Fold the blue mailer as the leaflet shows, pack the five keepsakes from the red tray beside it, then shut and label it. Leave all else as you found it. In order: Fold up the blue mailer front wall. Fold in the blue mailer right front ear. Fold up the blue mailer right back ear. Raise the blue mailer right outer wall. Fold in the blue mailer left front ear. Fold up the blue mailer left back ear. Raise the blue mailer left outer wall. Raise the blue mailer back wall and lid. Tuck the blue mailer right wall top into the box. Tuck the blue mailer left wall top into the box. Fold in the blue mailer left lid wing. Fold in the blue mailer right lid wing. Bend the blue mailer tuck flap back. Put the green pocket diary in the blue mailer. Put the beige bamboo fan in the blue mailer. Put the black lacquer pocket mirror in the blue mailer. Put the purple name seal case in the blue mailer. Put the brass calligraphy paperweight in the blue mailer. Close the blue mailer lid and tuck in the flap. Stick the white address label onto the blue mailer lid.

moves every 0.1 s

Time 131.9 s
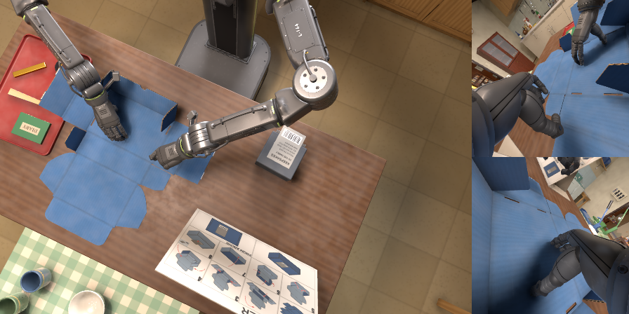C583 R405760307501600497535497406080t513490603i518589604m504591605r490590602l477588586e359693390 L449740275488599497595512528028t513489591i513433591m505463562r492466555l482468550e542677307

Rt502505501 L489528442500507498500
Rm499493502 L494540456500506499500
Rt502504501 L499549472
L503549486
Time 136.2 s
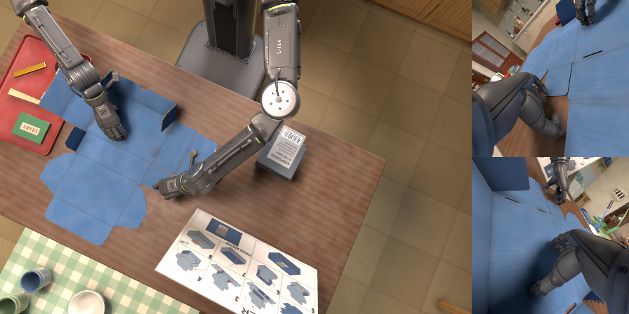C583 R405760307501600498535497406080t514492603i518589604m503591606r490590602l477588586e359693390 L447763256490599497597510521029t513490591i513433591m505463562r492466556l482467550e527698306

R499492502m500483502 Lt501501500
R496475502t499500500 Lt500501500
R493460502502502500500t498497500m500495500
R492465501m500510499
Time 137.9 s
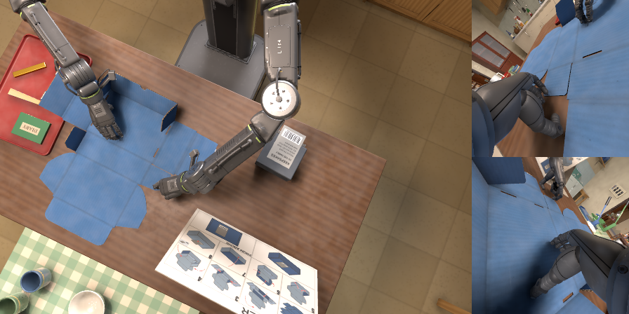C583 R401760308501600497532497405080t512488603i518589604m503590604r490590602l477588586e358693392 L447763257490599497597510521028t512489590i513433591m505463562r492466556l482467550e527698306

Rm501498503
Rt501502501
L497504500
Rm500498503 L493504501501501500500
L488503501t501501500
L486503502500502501500
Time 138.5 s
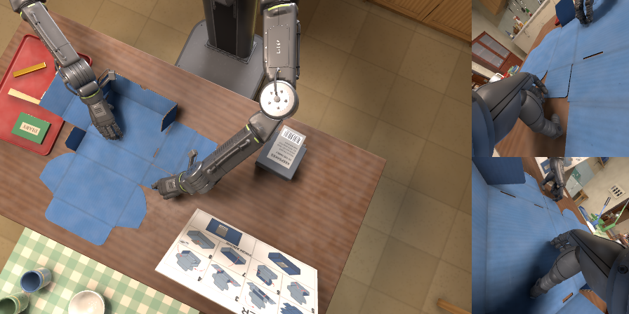C583 R401760308501600497532497405080t513489603i518589604m503590605r490590602l477588586e358693392 L446763257490600498597510520029t512489590i513433591m505463562r492466556l482467550e526699306

Rt501503501 L485503502500502501500
L485503502
L487503502501501500500
Rm501498503 L490503502t501501500
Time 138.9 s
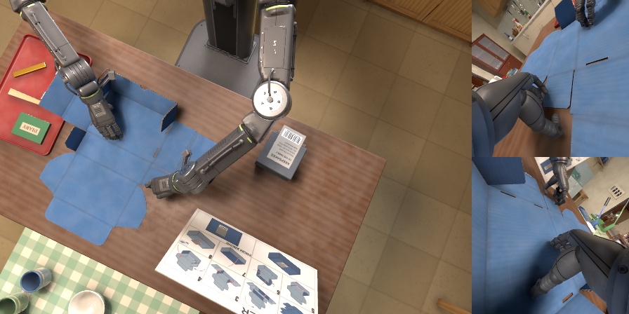C583 R401760308501600497532497405080t513489603i518589604m503590605r490590602l477588586e358693392 L441763257490599498598510519029t513489590i513433591m505463562r492466556l482467550e521700306

L493503502
L494503503
Rt500503501 L494503503t502500500
L494503503
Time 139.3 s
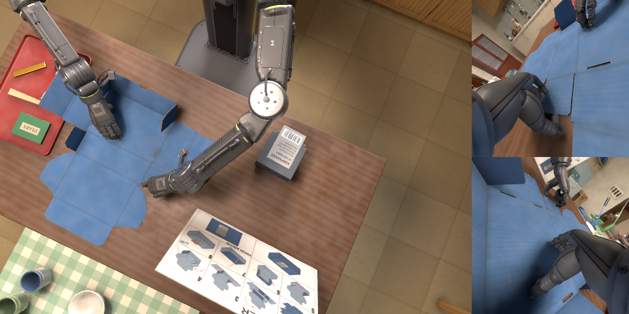C583 R401760308501600496532496405080t513489603i518589604m504590606r490590602l477588586e358693392 L439763258490599498598510518029t513490591i513433591m505463562r492466556l482467550e520700306

Rm500498502 L495502502501500502500
Rt500504501 L496502502502500505500t502499500
L497501502504500507500
L498501501505500509500t503497500
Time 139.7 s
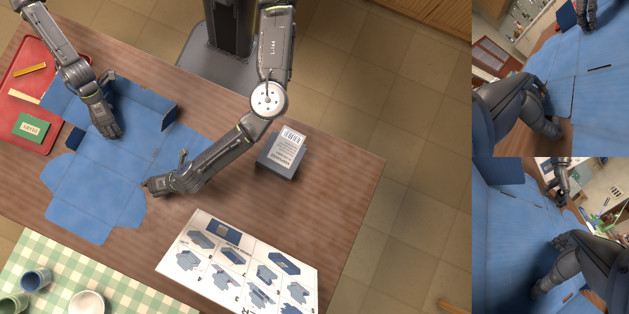C583 R401760308501600496532496405080t512489603i518589604m503590606r490590602l477588586e358693392 L438762258486599499597514518030t511491591i513433591m505463562r492466556l482467550e520701307

L498500501506500511500
L499499500508500514500t504497499
L499499500509500517500t504496499e505520507
Rm501498501 L499498500510500519500
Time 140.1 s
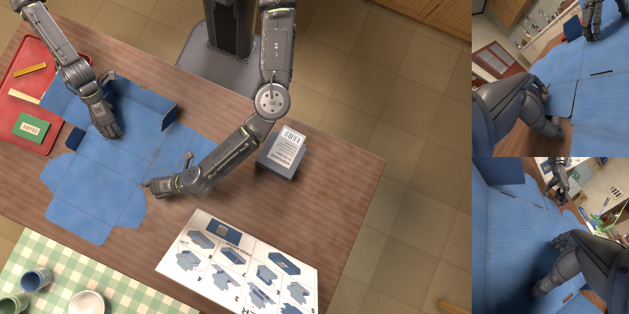C583 R401760308501600496532496405080t512489603i518589604m503590606r490590602l477588586e358693392 L438761258472596507595526520030t512491591i513433591m505463562r492466556l482467550e522706308

L499498501510500520500t504496498
Rt501505501 L499498501510500520500t504496498
Rt501506502 L498496501508499517500
Rm502499502 L496493502506499512500t504496499
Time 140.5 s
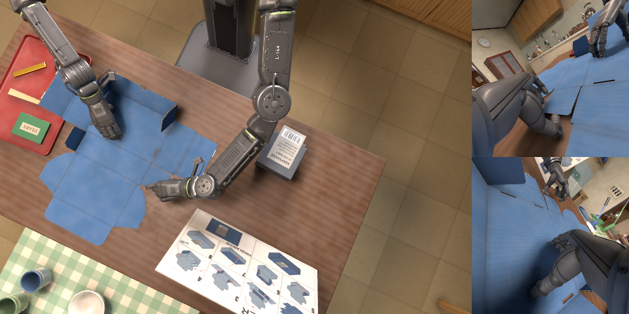C583 R401760308501600497532497405080t512488602i518589604m503589605r490590602l477588586e358693392 L439759258452586517587544523028t512489590i513433591m505463562r492466556l482467550e522713310

Rt502507502 L493489504504500507500t504497499
L491486505503500505500
Rt502507502 L488482506502500504500t505498499
Rt502508502m502499503 L485481508
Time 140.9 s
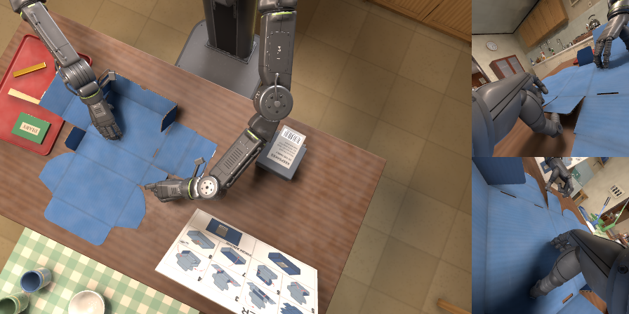C583 R401760308500600497532497405080t513488603i518589604m503589605r490590602l477588586e358693392 L438754258446582519584549525027t512487590i513433591m505463562r492466556l482467550e523713310

L485484508501500502500t505499499
Rt502509502 L487492507t504500500
Rm503499502 L491499505501500501500t503502500
Lt503503501
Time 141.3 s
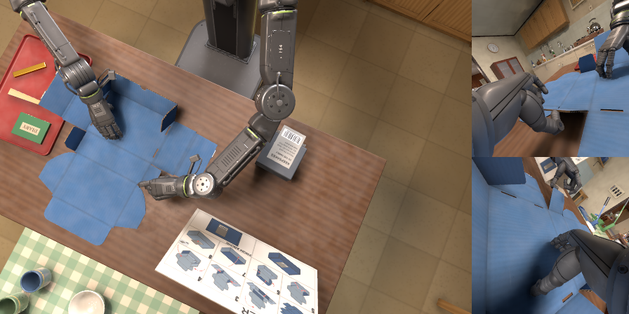C583 R401760308501600497532497405080t513490603i518589604m503590605r490590602l477588586e358693392 L435749260445581520583550525024t515485589i513433591m505463562r492466556l482467550e524711310

Rt501506501 Lt502504501
Rt501505501 Lt502505501
Rt501503500 Lt502505501
Rm503498502 Lt502505501
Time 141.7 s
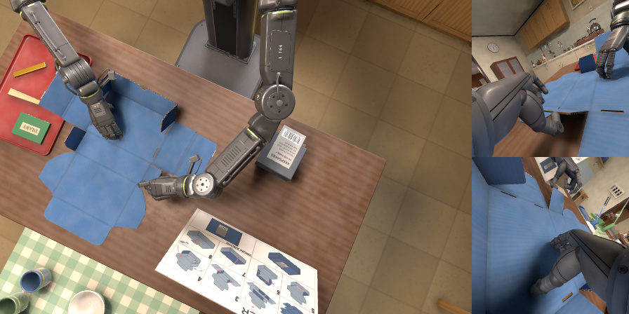C583 R401760308500600497532497405080t513491603i518589604m503590605r490590602l477588586e358693392 L435749260445581520583550525027t513487590i513433591m505463562r492466556l482467550e524711310

Rt500503500
Rm503498502 Lt503504501
hold
hold
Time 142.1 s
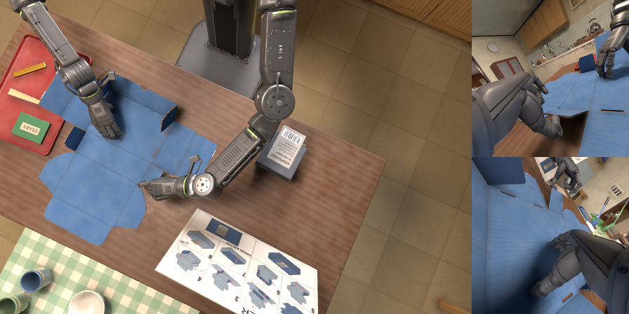C583 R401760308500600497532497405080t513490602i518589604m503590605r490590602l477588586e358693392 L435749260445581520583550525030t511490591i513433591m505463562r492466556l482467550e524711310

Rt500504501 Lt505502500
Lt506501500
Rm503498502
Lt507500500
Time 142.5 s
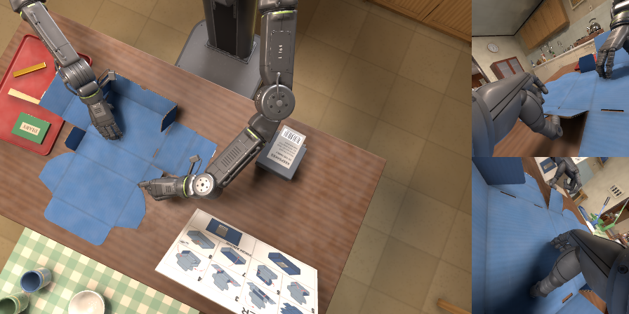C583 R401760308501600497532497405080t513489602i518589604m503590605r490590602l477588586e358693392 L435749260445581520583550525030t511490591i513433591m505463562r492466556l482467550e524711310

hold
hold
Lt507501500
hold
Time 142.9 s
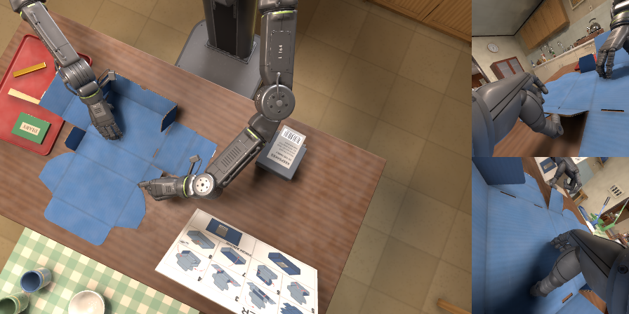C583 R401760308501600497532497405080t513490603i518589604m503590605r490590602l477588586e358693392 L435749259445581520583550525028t513489590i513433591m505463562r492466556l482467550e524711310

hold
hold
Rt499504500
hold
Rt499504501
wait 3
Rm503499501 Lt505502500
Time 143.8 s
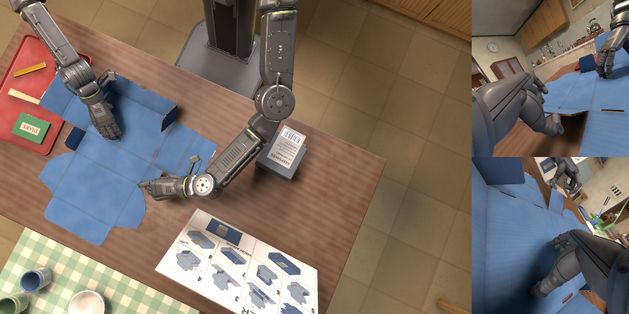C583 R401760308501600497532497405080t513490603i518589604m503589605r490590602l477588586e358693392 L435749259445581520583550525028t513489590i513433591m505463562r492466556l482467550e524711310

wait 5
Rm503499502
Lt504503500
L493504505
L485499508500500499500
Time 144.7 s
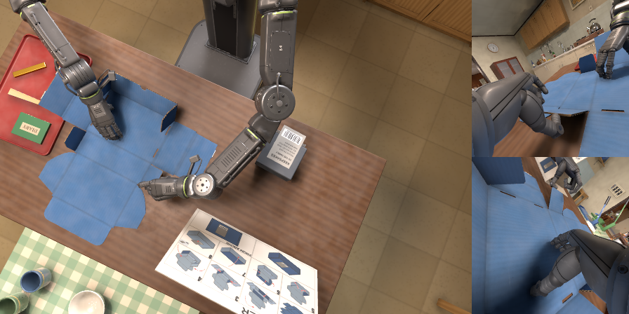C583 R401760308500600497532497405080t513490603i518589604m503590605r490590602l477588586e358693392 L435749259445581520583550525029t513489590i513433591m505463562r492466556l482467550e524711310

Rm503499503 L477493512499500497500
L469490515498500496500
L465493517497500494500
L464499518497500493500
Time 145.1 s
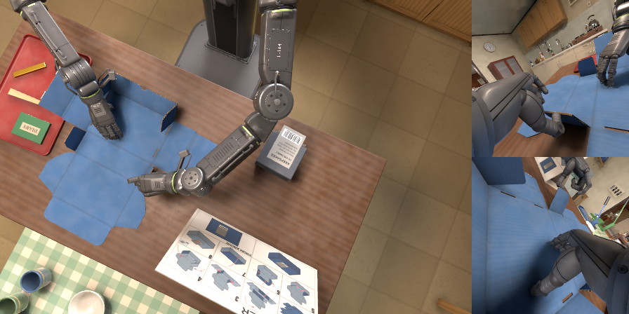C583 R401760308500600497532497405080t512491603i518589604m503590606r490590602l477588586e358693392 L428743263449584518586546524027t515488590i513433591m505463562r492466556l482467550e522707308

L465505518496500492500t501504501
L467505516495500491500
L470510515494500488500t499500500
Rt498503500 L473516514493500486500t498499500
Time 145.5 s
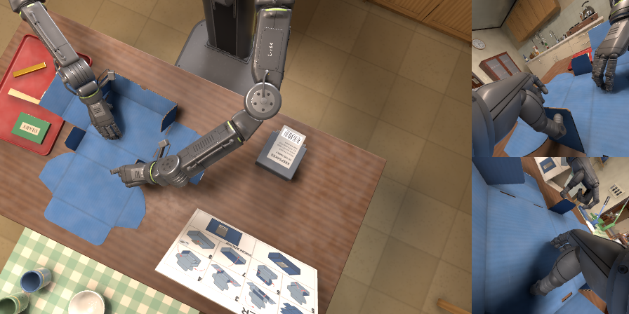C583 R401760308501600497532497405080t514491603i518589604m504590606r490590602l477588586e358693392 L417746269460590514590537521031t516491591i513433591m505463562r492466556l482467550e515704308

L476520512492500486500
Rt498503500m502498501 L479524510492500486500t498499500
Rt498504501 L483526508493500487500t498499499
Rm501497501 L487526505495499490500t498499499
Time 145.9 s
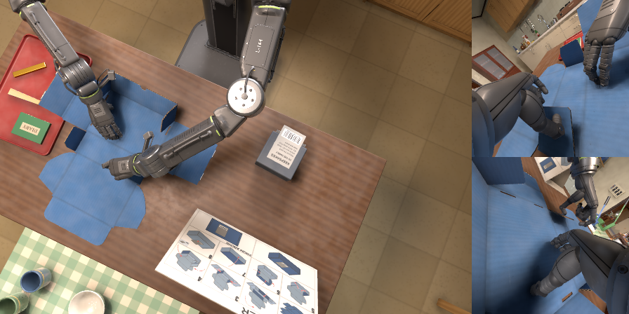C583 R401760308501600497532497405080t513491603i518589604m504590605r490590602l477588586e358693392 L410754272475597506595523518030t514490591i513433591m505463562r492466556l482467550e505700309

L491523504496499494500t498498499e481501505
Rt497504501 L495515502498500497500
Lt499499500
hold
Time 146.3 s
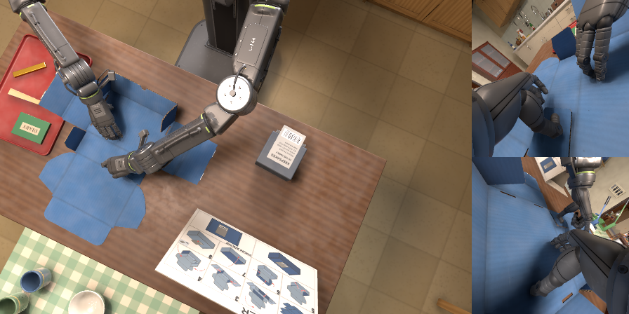C583 R401760308501600497532497405080t513490603i518589604m503590605r490590602l477588586e358692392 L407759273480598503597519518028t512488590i513433591m505463562r492466556l482467550e500701310

L502498499
Rm502498502 L508483495501500501500t500501500
Rm502498503 L518468491501500503500
L531460484
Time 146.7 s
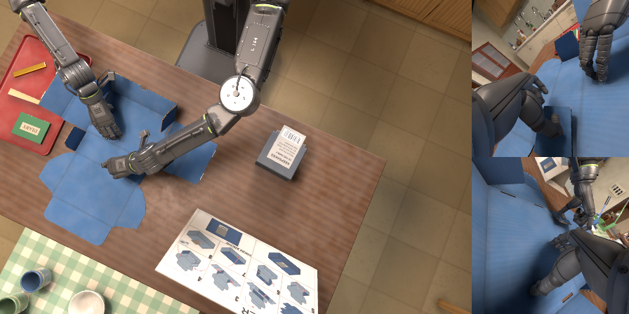C583 R401760308501600498532498405080t513490603i518589604m504590605r490590602l477588586e358692392 L409756273480598503596519518028t512489590i513433591m505463562r492466556l482467550e503698309

Rm501497503 L543462481501501502500t501500500e542480488
Rt497503500 L553470484499505499500
L561480491497509497500
L566489498495513496500
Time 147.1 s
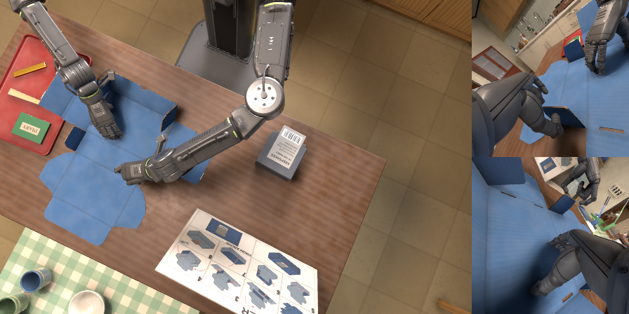C583 R401760308501600497532497405080t513491603i518589604m503590605r490590602l477588586e358692392 L426744267479598502597520514028t513489590i513433591m505463562r492466556l482467550e519692305

L568496502495514495500e556495502
Rt497504501 L568503503497513495500e552497505
L567510503499511495500
L566516503500510495500
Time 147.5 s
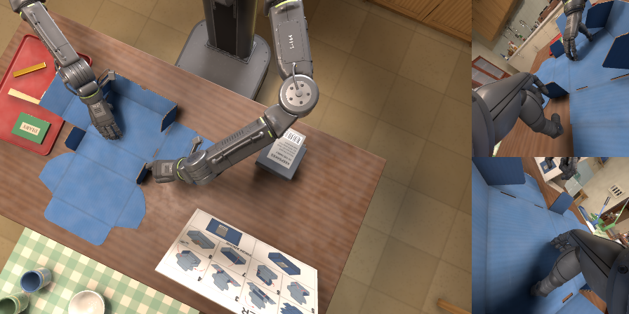C583 R401760308501600497532497405080t513490603i518589604m503590605r490590602l477588586e358693392 L449743268484599500599516499028t513489590i513433591m505463562r492466556l482467550e538691306

Rm502497502 L563521503500510495500
Rt498504500 L552531503501508496500
L539540501501506497500
L523542501e506516505
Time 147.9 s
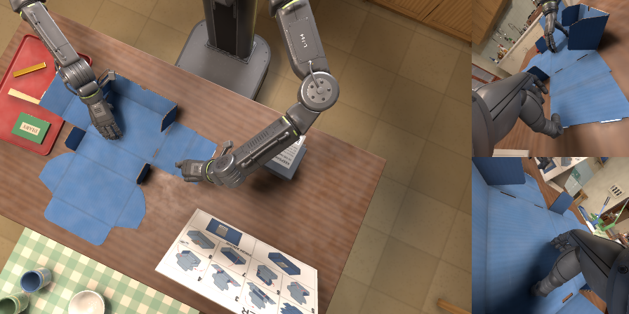C583 R401760308501600497532497405080t513490602i518589604m503590605r490590602l477588586e358693392 L468753269489599501599511489028t513489590i513433591m505463562r492466556l482467550e549695310

Rt498504501 L510537500
L503527500
Rm502497501 L501518499
L500509499
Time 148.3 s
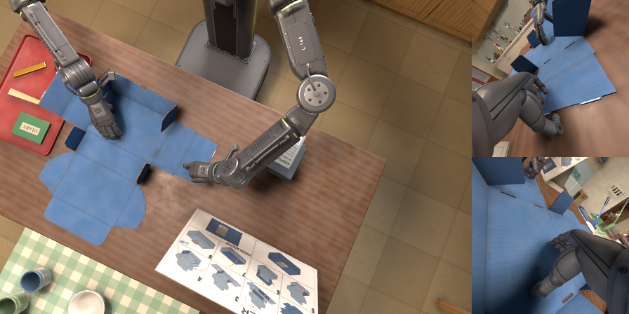C583 R401760308501600497532497405080t513490602i518589604m503590605r490590602l477588586e358693392 L470763269489599501599511488028t513489590i513433591m505463562r492466556l482467550e549700311

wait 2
Rm503497502
Lt500501500
hold
Lt500502501
Rm503496502
Rt498503500m503496503
